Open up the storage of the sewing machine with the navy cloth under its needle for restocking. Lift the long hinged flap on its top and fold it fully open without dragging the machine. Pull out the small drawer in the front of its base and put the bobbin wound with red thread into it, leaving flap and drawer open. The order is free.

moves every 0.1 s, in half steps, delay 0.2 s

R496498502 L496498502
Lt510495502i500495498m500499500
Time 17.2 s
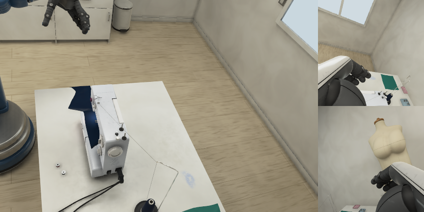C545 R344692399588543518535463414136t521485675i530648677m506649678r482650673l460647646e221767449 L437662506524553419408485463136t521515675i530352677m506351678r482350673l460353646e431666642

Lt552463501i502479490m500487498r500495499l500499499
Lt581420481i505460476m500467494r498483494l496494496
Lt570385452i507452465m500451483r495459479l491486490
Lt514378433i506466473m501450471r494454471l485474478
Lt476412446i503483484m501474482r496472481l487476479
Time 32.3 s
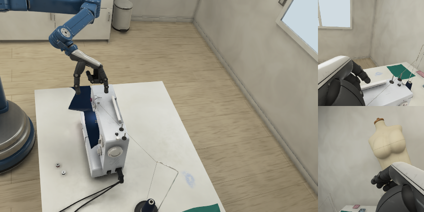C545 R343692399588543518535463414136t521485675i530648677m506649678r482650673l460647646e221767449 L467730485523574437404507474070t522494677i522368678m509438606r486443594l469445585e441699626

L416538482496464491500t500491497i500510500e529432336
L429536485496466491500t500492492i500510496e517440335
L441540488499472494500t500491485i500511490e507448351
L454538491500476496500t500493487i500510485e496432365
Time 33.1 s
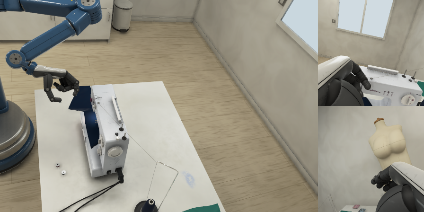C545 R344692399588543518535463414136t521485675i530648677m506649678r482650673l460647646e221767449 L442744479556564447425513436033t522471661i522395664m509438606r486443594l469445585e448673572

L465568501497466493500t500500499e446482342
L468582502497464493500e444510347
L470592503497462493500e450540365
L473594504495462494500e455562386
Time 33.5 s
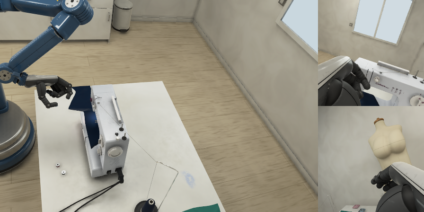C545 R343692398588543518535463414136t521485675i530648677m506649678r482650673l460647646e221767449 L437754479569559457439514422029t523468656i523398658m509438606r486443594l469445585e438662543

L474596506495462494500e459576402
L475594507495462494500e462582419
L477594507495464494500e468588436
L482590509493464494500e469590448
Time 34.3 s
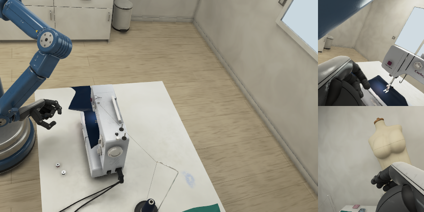C545 R343692398588543518535463414136t521485675i530648677m506649678r482650673l460647646e221767449 L430791483589546495489510401029t523469655i523398657m509438606r486443594l469445585e423691508

L532550525493474494500
L538546529493474494500
L540544530496474495500
L540540530495476494500
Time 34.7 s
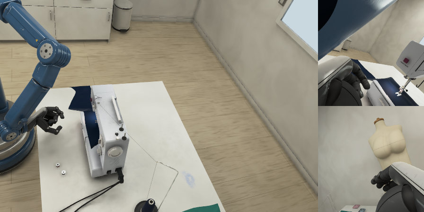C545 R344692399588543518535463414136t521485675i530648677m506649678r482650673l460647646e221767449 L435804488590541513511506401029t523469655i523398657m509438606r486443594l469445585e422703508

L537534527493478494500
L531528523494482496500
L517514512
hold
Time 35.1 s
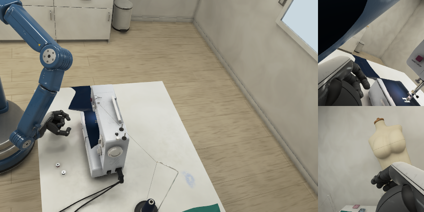C545 R344692398588543518535463414136t521485675i530648677m506649678r482650673l460647646e221767449 L443813495588537528530501405029t523469655i523398657m509438606r486443594l469445585e424711511

hold
hold
L499498503500500500500
L499498503
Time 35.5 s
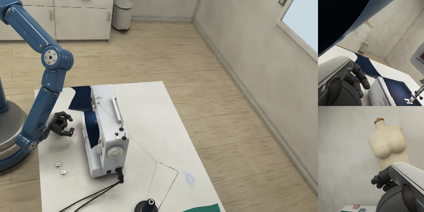C545 R344692399588543518535463414136t521485675i530648677m506649678r482650673l460647646e221767449 L446815496587537531534500406029t523469655i523398657m509438606r486443594l469445585e424712512

L501498502
L515498504497498504500
L529500506497498508500
L537504509496498511500
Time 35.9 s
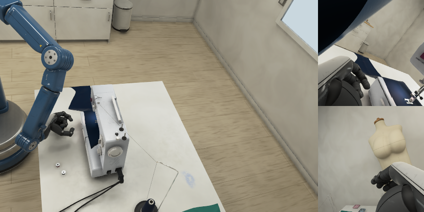C545 R344692399588543518535463414136t521485675i530648677m506649678r482650673l460647646e221767449 L446815496587537531534500406029t523469655i523398657m509438606r486443594l469445585e424712512

L535508508496500511500
L529506511495500509500
L525504510496500506500
L518500509
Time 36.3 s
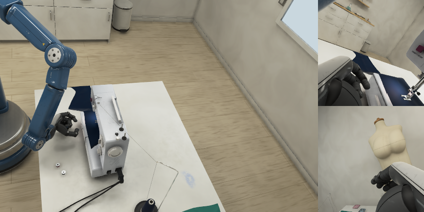C545 R344692399588543518535463414136t521485675i530648677m506649678r482650673l460647646e221767449 L453817498584543532535500406029t523469655i523398657m509438606r486443594l469445585e427711516

L515500508
L512498507
L511496506
L510496506
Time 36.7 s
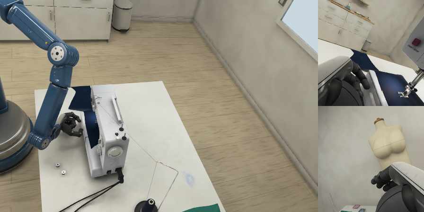C545 R343692399588543518535463414136t521485675i530648677m506649678r482650673l460647646e221767449 L457818499583546531535500406029t523469655i523398657m509438606r486443594l469445585e429710519

L510496506500500500500
R499498503 Lt501501501
hold
Li500501500
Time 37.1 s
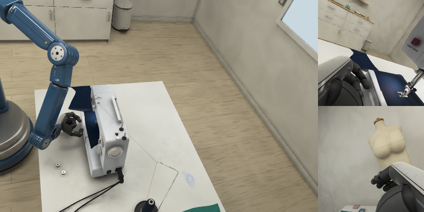C545 R343692398588543518535463414136t521485675i530648677m506649678r482650673l460647646e221767449 L458818499583547531535499406029t522468655i523398657m509438606r486443594l469445585e429710519

L506496504t502497500i501504500
L502496504t502493500i501508500
L502496504i501511500
L504496505t502495500i501505500
R497496504 L507496506t501501500i500505500
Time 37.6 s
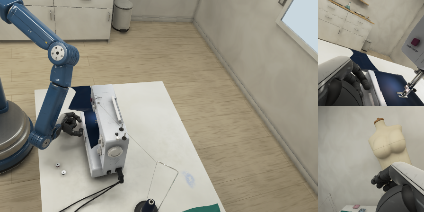C545 R343692398588543518536463414136t521485675i530648677m506649678r482650673l460647646e221767449 L458818499583547531535500406023t523464654i524403656m509438606r486443594l469445585e430710520

Lt501498499i500502499m500500499r500500499
L504496505t502492498i501508498m500500496r500500496l501499497
Lt502486496i502512495m500501495l501499496
R498498501 L499496503t503486496i502512496m500500495r500500496l502499496
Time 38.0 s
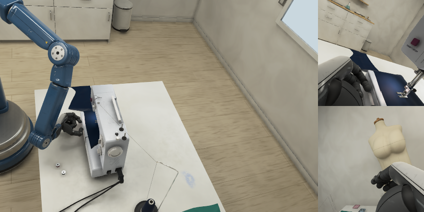C545 R343692399588543518535463414136t521485675i530648677m506649678r482650673l460647646e221767449 L458817499583547531535500406020t522464654i524407655m509438605r486443594l469445585e430710520

L494496501t503484495i502514495m500500495r500500496l501499496
L486498498m500500496r500500496
L480498496m500500496r500499496l500499497
L472498493m500500496r500499496l500499497
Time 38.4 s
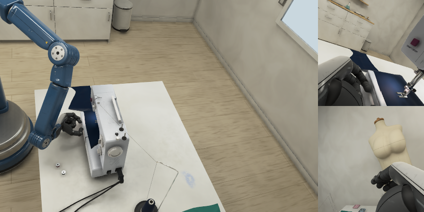C545 R344692399588543518536463414136t521485675i530648677m506649678r482650673l460647646e221767449 L457817499583546531535500406018t522463655i525409656m509438598r486443588l470443579e430710520

L470498492m500500496r500499496l500499497
R496498502 L470498492t502485495i502512495m500500496r500499496l500499497
L472498493m500499496r499499497l500499497e484504479
L477498493r499499497
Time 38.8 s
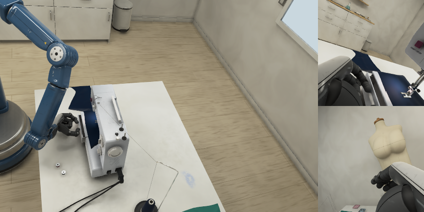C545 R343692398588543518535463414136t521485675i530648677m506649678r482650673l460647646e221767449 L453817498583547531535500406018t523464655i525409656m509438593r486442583l470442575e429711518

L480496494i502511495m500498498r499498498l500499498
R496498502 L485498496t502486495
L488498499r500498499
L493496499t501487495
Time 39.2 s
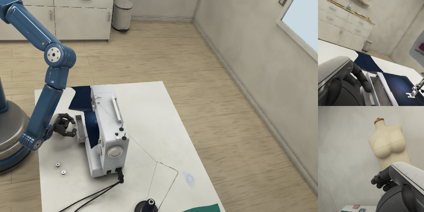C545 R344692399588543518535463414136t521485675i530648677m506649678r482650673l460647646e221767449 L448817496583547531535500406019t523463655i525409656m509437589r486441580l469441572e427710515

hold
Li502511495
Lt501491497i501507497
Lt500494498i500504498m500500499
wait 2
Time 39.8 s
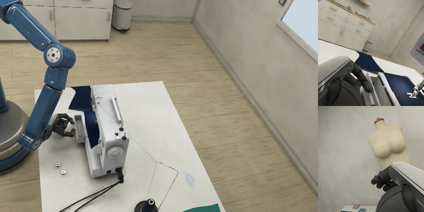C545 R344692398588543518535463414136t521485675i530648677m506649678r482650673l460647646e221767449 L448817496583547531535500406019t523463655i524409656m509436589r486439579l469441572e426711515

L498498501i501505498
L500498500
hold
Lt501493497i501507497m500500501
Lt500491497i501508497
R496498502 L498498501t501490496i502509496
Lt500492497i501507497
Lt500498499i500502499
L496498500t500501500i499500500
L493498499t500501500i500499500
L488496499500502500500t500502500
L483488497498506505500i500497500r500500501l500500501
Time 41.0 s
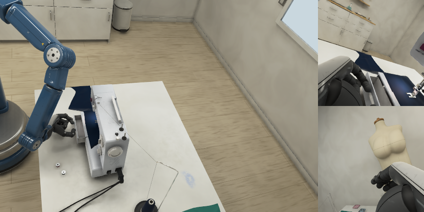C545 R344692398588543518535463414136t521485675i530648677m506649678r482650673l460647646e221767449 L448818495583547531535500406019t523463655i524408656m509436589r486439579l469441572e426711515

L478482495498510510500t500504500i499494500m500501507r500504504l500501502
L471472489497514517500t499507504i498491502m500501508r500503509l501503508
L467466487496518520500t499506504i498492504m500500508r500501506l501502505
L469456477495520522500m500500508r500500504l501502507
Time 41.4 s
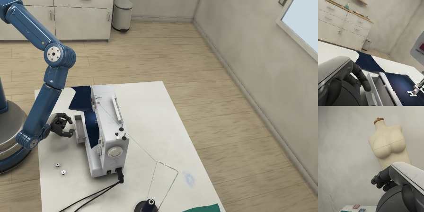C545 R344692398588543518535463414136t521485675i530648677m506649678r482650673l460647646e221767449 L445816494582550527531500405023t523465655i524405656m509437591r486441581l468441573e427709515

L474454473496520524500m500501507r500500503l501501506
L481452469496520524500t500499500m500501506
L483452468496522524500r500500503
L483452468496522524500r500500503
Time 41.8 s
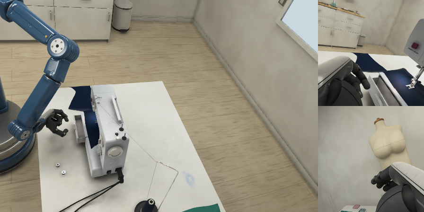C545 R343692399588543518535463414136t521485675i530648677m506649678r482650673l460647646e221767449 L439810489577563514518501402033t522471659i522397660m509438602r486442588l469444581e430700519

L482456471497520521500r500500503
L489470481499512512500
L495488494500504504500
Lr500500501
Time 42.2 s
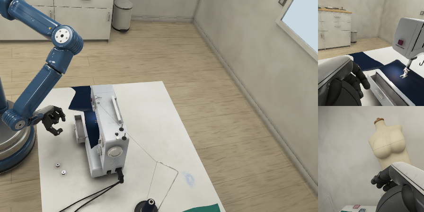C545 R344692399588543518535463414136t521485675i530648677m506649678r482650673l460647646e221767449 L435801482566575501502500400031t522470659i522397660m509438605r486443592l470444584e434691524

hold
hold
hold
hold
